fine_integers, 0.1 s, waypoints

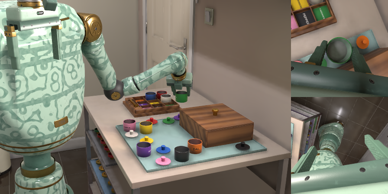R 344 -226 480, -1 0 -100, 0 -100 0, 110. L 233 658 138, -18 53 -83, 94 34 2, 55. Base. Camera 1042 -780 670, -55 77 -32, 82 57 -1
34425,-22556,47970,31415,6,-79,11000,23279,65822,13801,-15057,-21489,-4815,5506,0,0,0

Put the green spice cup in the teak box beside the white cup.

34368,-22599,47944,31417,-3,-10,11000,16942,69933,12906,-14696,-21669,-4716,4905,4,-12,2
